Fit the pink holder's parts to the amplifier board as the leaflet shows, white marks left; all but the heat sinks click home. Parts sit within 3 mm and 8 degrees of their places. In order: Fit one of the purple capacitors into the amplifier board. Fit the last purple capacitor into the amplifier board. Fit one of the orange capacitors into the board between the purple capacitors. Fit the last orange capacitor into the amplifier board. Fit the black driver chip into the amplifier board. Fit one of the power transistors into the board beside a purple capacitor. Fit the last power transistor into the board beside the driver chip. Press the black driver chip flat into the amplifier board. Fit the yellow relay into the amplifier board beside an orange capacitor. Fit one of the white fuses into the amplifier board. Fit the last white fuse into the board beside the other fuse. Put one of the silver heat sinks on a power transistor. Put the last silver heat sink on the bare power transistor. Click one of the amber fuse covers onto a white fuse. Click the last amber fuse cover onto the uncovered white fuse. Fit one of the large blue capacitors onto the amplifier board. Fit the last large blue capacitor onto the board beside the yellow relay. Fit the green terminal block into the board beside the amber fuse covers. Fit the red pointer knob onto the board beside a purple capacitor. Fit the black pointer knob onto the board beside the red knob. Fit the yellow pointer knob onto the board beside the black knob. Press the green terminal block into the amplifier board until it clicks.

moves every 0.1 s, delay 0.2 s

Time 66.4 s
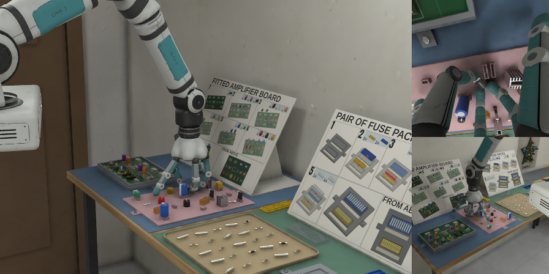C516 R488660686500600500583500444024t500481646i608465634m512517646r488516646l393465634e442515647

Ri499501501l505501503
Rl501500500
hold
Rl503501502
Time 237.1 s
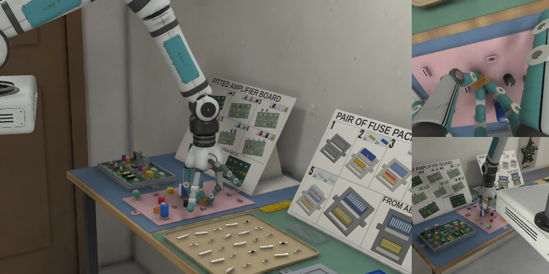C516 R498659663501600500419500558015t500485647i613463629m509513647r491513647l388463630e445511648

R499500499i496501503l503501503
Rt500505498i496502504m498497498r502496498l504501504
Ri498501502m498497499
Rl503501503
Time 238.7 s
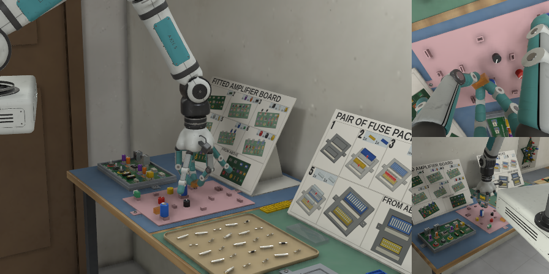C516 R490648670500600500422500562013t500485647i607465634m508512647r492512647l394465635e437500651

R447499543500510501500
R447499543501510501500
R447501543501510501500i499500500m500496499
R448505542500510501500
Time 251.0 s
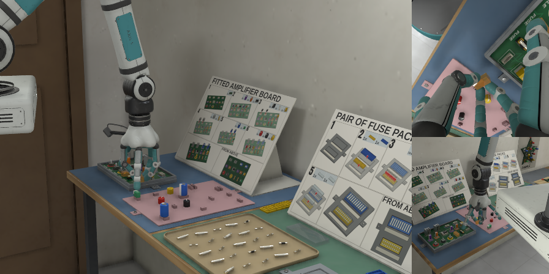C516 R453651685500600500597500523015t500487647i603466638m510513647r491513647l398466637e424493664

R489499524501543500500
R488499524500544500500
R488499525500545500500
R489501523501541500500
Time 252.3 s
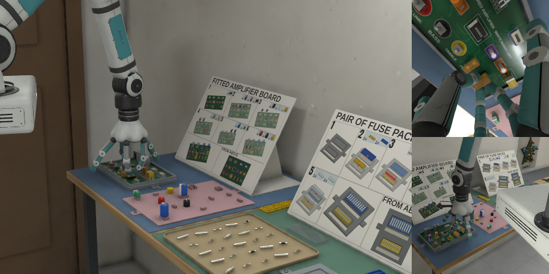C516 R444653707500600500552500414015t500487647i603466638m510513647r491513647l398466637e417497677

R499505499500501500500
R499505499i499500500m499498499r501498499
R499503499t500501500m500499500r500499500
Rt500499500i501500500m500501500r500501500
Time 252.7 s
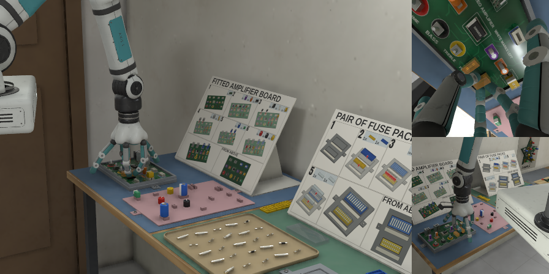C516 R444655706500600500550500414015t500487647i603466638m510513647r491513647l398466637e418498678

Ri501500500r499501500
Rt500499500m501501500
Rt500499500m501501500r499501500
Rt500498500m502502500r498502500
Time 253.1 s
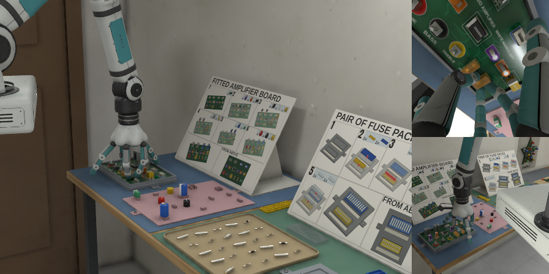C516 R444656706500600500550500414017t500485648i603466637m510514647r490514647l398466637e418499678

Rt500497500i501499499l499500499
Rt500497499i506498495m501500500r499500500l494498496
Rm499499500r501499500
R500498499t500497500
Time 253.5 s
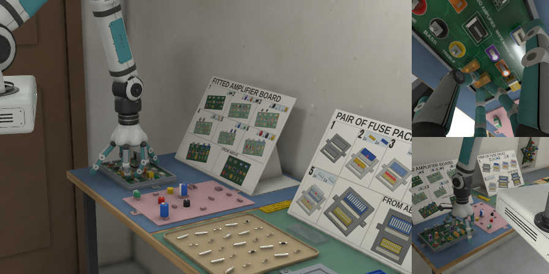C516 R444656706500600500550500414021t500484647i602466638m511516647r489516647l398467637e418499678

R500493499
R499488500
R499488500i502500499l498500499
R498492501t500501500i503499497l497499497
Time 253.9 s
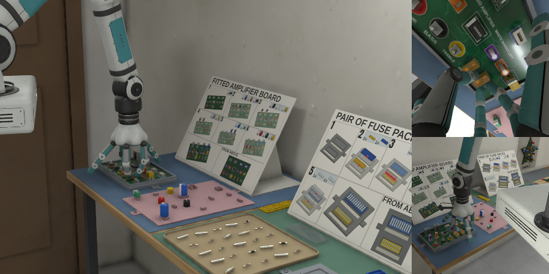C516 R444655706500600500550500414021t500481647i608465633m511515647r489515647l392465633e418498678

R497496504i503499497l497499497
R496499507i503499497
R497500506l498499498
R498500504
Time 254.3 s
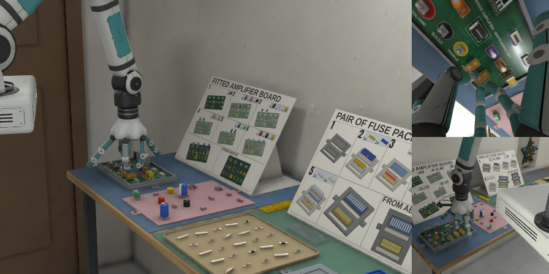C516 R444652708500600500550500414021t500481647i610464631m510515647r490515647l390464631e416496677

Rl499500499
hold
hold
R500500499
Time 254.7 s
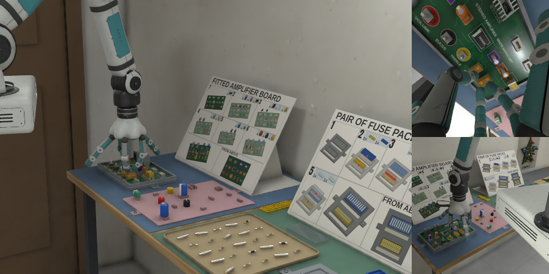C516 R443652710500600500550500414021t500482647i612463629m510515647r490515647l388463629e415496678

R500503499
R499506499
R499506499
R499505499
R499506499
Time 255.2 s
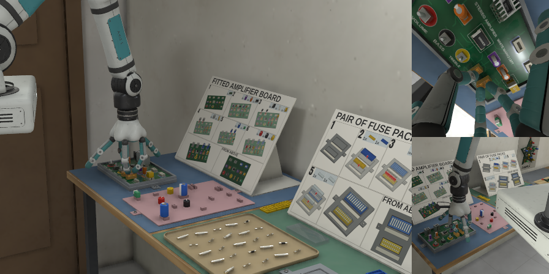C516 R443654710500600500550500414020t500482647i612463629m510515647r490514647l388463629e416497679

hold
R499506499m501500500
hold
R499507498
Rm501500501
hold
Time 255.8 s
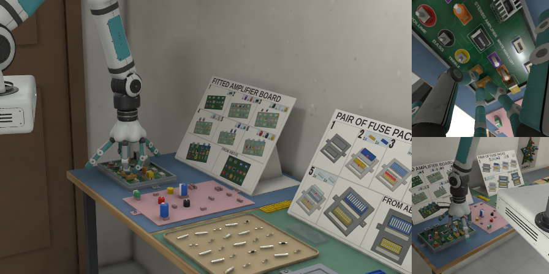C516 R443654710500600500550500414020t500483646i612463629m510515646r490515646l388463629e416498680

Rr499501501
Rt500499501
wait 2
R502495496500498500500
R506490492500495500500t500496501m503502501r498503501
R518484482500486500500t500495500m503504500r497504500
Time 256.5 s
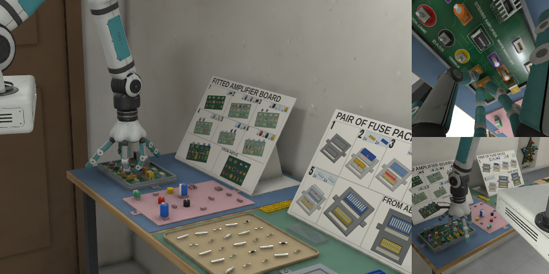C516 R443654710500600500551500414020t500482646i612463629m510514646r489515646l388463629e416498680

R530481470500477500500
R540485462501471500500r499502500
R543494458500467500500
R546498457499464500500
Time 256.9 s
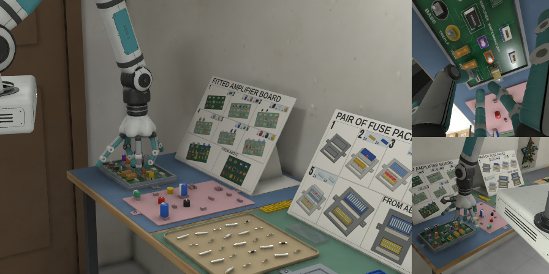C516 R453648701500600501571500429029t500477647i612463629m513518647r487518647l388464629e418494672

R547499456499463500500
R544499459500466499500
R537500463500471499500
R526500474499479499500
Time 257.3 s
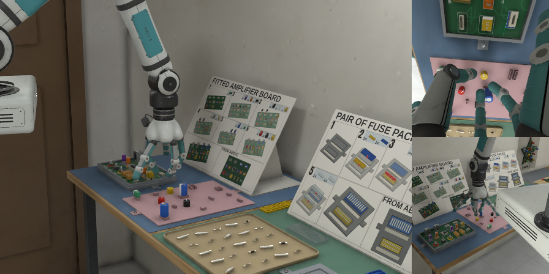C516 R473647682499600501597501475030t500477647i612463629m514519647r487519647l388464629e428495660

R514499486499488500500
R505499495500495500500
hold
hold
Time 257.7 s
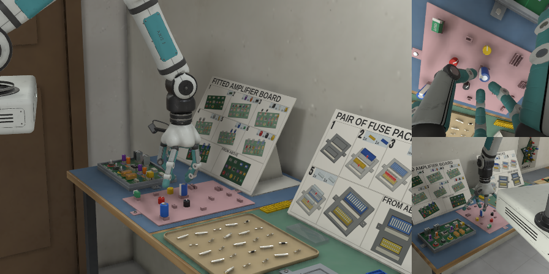C516 R483647672499600500600501501030t500477647i612463629m514519647r487519647l388464629e434497653

R501503501499500499500
R503508504
R502512504
R501513501
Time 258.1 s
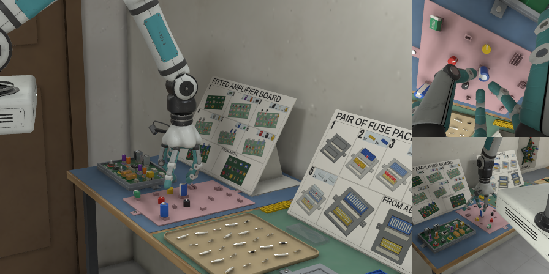C516 R483648673500600500600500502030t500477647i612463629m514519647r487519647l388464629e434498653

R500510499
R500506499
R499503499
hold
